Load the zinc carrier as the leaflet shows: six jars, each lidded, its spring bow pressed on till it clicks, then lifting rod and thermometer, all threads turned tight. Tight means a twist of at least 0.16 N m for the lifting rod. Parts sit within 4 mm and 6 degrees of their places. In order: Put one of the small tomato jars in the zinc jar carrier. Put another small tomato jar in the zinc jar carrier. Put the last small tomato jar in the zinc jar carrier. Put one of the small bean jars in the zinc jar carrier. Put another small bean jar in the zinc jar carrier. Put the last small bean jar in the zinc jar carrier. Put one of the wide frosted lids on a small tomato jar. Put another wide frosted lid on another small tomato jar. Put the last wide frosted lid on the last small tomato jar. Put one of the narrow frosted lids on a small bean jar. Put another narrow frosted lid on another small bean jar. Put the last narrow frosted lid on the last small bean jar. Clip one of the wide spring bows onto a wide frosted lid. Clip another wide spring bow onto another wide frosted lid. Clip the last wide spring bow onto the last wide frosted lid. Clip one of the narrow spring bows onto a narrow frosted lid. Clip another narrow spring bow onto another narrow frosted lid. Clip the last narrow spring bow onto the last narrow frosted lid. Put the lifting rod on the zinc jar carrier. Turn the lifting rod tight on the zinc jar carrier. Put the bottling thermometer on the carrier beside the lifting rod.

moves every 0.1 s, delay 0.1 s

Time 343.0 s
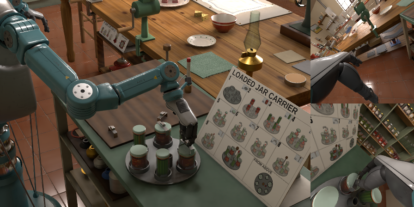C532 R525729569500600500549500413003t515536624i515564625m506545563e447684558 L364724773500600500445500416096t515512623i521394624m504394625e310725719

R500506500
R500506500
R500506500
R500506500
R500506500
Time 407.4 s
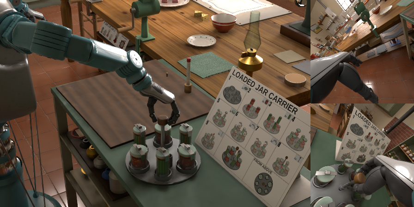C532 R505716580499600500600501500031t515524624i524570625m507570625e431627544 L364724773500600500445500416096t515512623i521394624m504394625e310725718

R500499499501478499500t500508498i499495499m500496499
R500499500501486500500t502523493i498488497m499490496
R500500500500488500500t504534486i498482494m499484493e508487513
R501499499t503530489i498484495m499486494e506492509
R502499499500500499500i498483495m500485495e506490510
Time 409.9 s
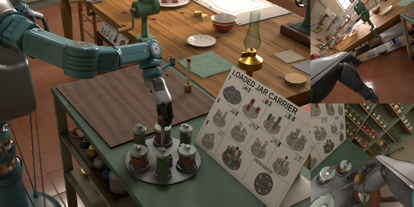C532 R506716580500600500539500408032t514523625i524570626m506570626e449647551 L364724773500600500445500416096t515512623i521394624m504394625e310725718

R499500500500447500500t501498500e470463486
R499500500500447501500
R499500499501447501500t500506500i500494500m500495500
R498500499501447501500t500507500m500494500
R499500499501452500500i500493500m500494500
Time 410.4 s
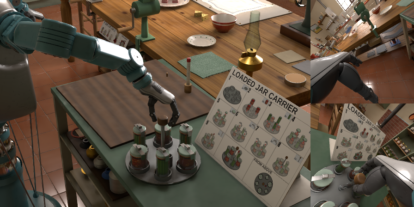C532 R506716580499600499597501477037t515521625i524573626m506573626e435629545 L364724773500600500445500416096t515512623i521394624m504394625e310725718

R501499499501467499500t500503499i500498499m500499499
R501499500501480499500t501510497i499493498m500495498
R500499499501487500500t502519494i499490497m500492496
R500499499500489500500t502526491i498487496m500488495
R501498499500496499500t502528490i498484496m500487495
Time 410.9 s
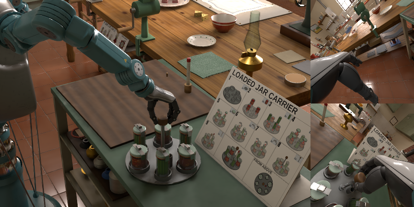C532 R505716579499600500595500532027t516527624i524569625m506569625e436617552 L364724772500600500445500416096t515512623i521394624m504394625e310725718

R501499500500504500500i498484495
R500499500501509500500t502528489m500487495
R500499501500510500500t502527491i497486496m500489496
R500499501500513500500t502521493i497489497m500491497
R500500501500526501500t502513496i498493498m500495498
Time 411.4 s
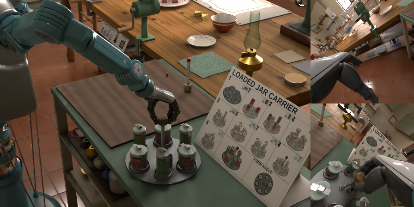C532 R505716579500600500596500527025t515527624i525567625m506567625e433621548 L364724772500600500445500416096t515512623i521394624m504394625e310725718

R500500501500541500500t502511497i499494498m500496499
R501500501499550499500i499494499
R501499501499553499500t502514497i499493499m500495499
R501499501500553500500t503521494i498490497m500492497
R501500500500553500500t504523493i498489497m499491497
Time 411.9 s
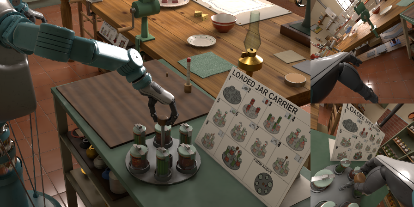C532 R505716580500600500591500458027t514526624i524567626m506568625e436634544 L364724773500600500445500416096t515512623i521394624m504394625e310725718

R501500500499553500500t504520494i498491497m500492497
R501500500499552501500t504516496i499493498m500494498
R501499500500544501500t501506499i500497500m500498500
R500499500500532500500t500499500i500501500m500501500
R500500500499518500500t500499500i500501500m500501500
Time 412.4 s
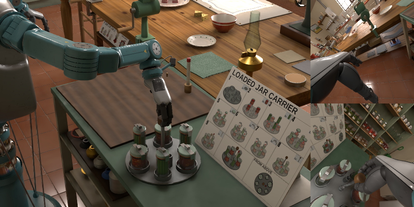C532 R506716580500600501518501402027t513525624i525567626m506568625e452653554 L364724773500600500445500416096t515512623i521394624m504394625e310725718

Rt501499500i500502500m500502500
Rt501498500i500503500m500502500
Rt501495500i500505500m500505500
Rt501496500m500504500
Rt501497500
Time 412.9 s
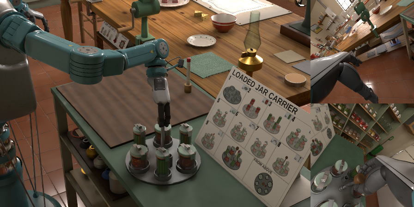C532 R506716580500600500508500400034t513522624i524571626m506571625e453655555 L364724773500600500445500416096t515512623i521394624m504394625e310725718

Rt501499500i499501500
R500500500500491500500
R500500500500480500500t501500500
R499500500500465500500
R499500500501454500500
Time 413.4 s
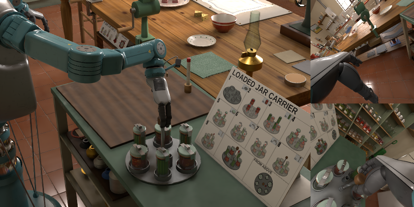C532 R506716580500600500521500402039t515520624i524573625m506574625e451652554 L364724773500600500445500416096t515512623i521394624m504394625e310725718

R499499499501449500500e470464479
R499499500500448500500
R500500500500447500500
R499500499501449500500
R499499499501466500500e484474499
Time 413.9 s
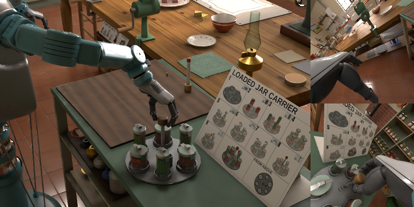C532 R506716580500600499589500454039t515520624i523573625m506574625e437635545 L364724773500600500445500416096t515512623i521394624m504394625e310724718

Re497478507
Re505481512
Re506482513
R501499500e507483513
Re507483514
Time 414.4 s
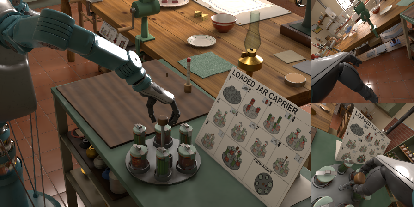C532 R505716580500600500598500483039t515520624i523573625m506574625e436622549 L364724773500600500445500416096t515512623i521394624m504394625e310725718

Re507484515
Re507485516
R500500500500492500500t500504500i500495500m500495500e504486513
R500500500500472500500t500505500
R500500499500460500500i500495500m500495500
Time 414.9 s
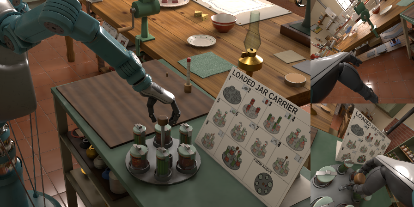C532 R506716580500600500599500486037t515520624i523572626m506573625e438616555 L364724773500600500445500416096t515512623i521394624m504394625e310725718

R499500498500462500500t500504500i500496500m500496500
R499500499500477500500m500498499
R500500500501500500500t502520494i499489497m500491496
R500500501501522500500t503534486i498481493m500484493
R500500501500539500500e501503499
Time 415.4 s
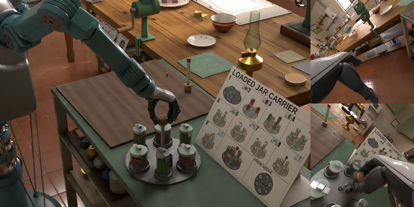C532 R506716579500600500595500531027t515526624i524568626m506567625e438614556 L364724773500600500445500416096t515512623i521394624m504394625e310725718

R500500501500549500500t504527490i498485495m499488495
R501499501500553500500
R501499501500553500500t505524492i497488496m499489496e520518505
R501499501500553500500t505520494i497490497m500492497
R501499501500553500500t505516495i498492497m500494498
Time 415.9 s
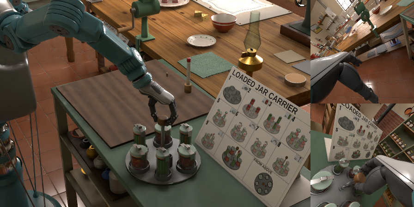C532 R505716580500600500587500451025t513527624i525566625m506566624e442619556 L364724772500600500445500416096t515512623i521394624m504394625e310725718

R502499501500553500500t505514496i499492498m500495498e525541505
R502500501500549500500t503509498i499495499m500497499
R501499501499540500500t500502500i500499500m500499500
R501499500500524500500t500499500i500501500m500501500
R501500500500500500500t500499500i500501500
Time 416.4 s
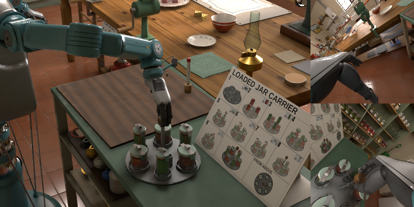C532 R506716580500600500520500402027t513526624i524568625m506568625e453639558 L364724772500600500445500416096t515512623i521394624m504394625e310725718

R500500501500478499500t501498500i500502500m500501500
R500500500500461499500t501498500i500503500m500502500
R499500499500452500500t501495500i500505500m500505500
R499499499500449501500i500503500m501506500
R499499499500448500500t501497500i500502500m501503500
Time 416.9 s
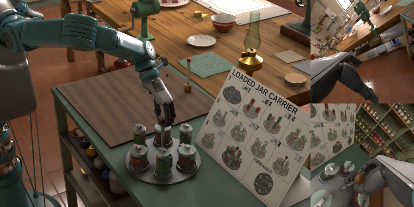C532 R506716580500600500558500418034t514522624i524572625m506571625e448629556 L364724773500600500445500416096t515512623i521394624m504394625e310725718

R499500499500448500500
R499500500501448500500t501505500i500496500m500496500e481478498
R500500500501448500500t501505501i500495500
R500499500500451500500i500495500m500496501
R500500499500461500500t500503500i500496500m500496500
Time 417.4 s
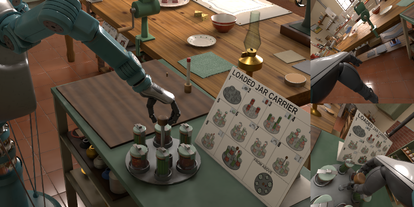C532 R505716580500600500600500507032t515524624i524570625m506571625e437615555 L364724773500600500445500416096t515512623i521394624m504394625e310725718

R500500499501477500500t500504500i499500500m500495500
R500500500501501500500t501513497i499493498m500495498
R501500501500522500500t503528490i498485495m499488495
R501500502500539500500t503532488i498482495m499486494
R501500501500549500500t503526491i498485496m500489496e506509499
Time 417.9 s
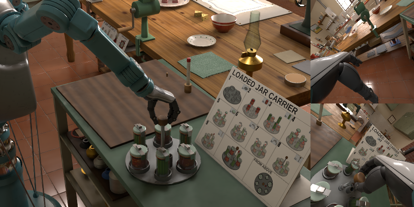C532 R505716579500600500598500521026t515527624i524568625m506568625e437615555 L364724772500600500445500416096t515512623i521394624m504394625e310725718

R501500501500553500500t504527490i498485496m500489496
R502500501500553500500t505526490
R502500501500553500500t505524492i498488497m500490497
R502500500500553500500t506520494i498490498m500492498
R502500501500553499500t506518495i498492498m500494498e525544504
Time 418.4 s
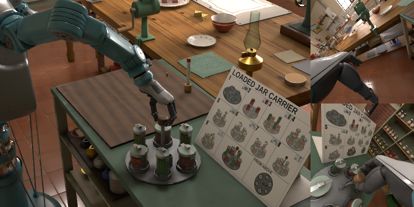C532 R505716580500600500577500436025t512527624i525567625m506567624e444624555 L364724773500600500445500416096t515512623i521394624m504394625e310725719

R502500501500549499500t504511498i499495499m500496499
R502500501500540500500t500502500i500499500m500499500
R502500500500524500500t500499500i500501500m500500499
R501501500500501500500m500501499
R500500500500479500500t501499499i500502499m500501499
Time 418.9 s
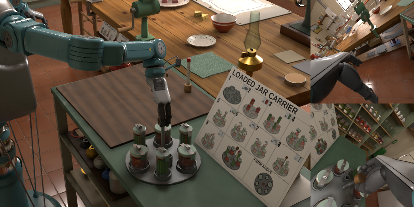C532 R506716580500600500514500401028t511525624i525568626m506569625e453647556 L364724772500600500445500416096t515512623i521394624m504394625e310725718

R499499500500461500500t501498500i500503500m500502500
R499500499500452500500t501494500i500505500m500505500
R499500499500449500500t502494500m500506500
R499499499501448500500t502497500m500503501
R499499500501447500500i499501500m500500501e476469497
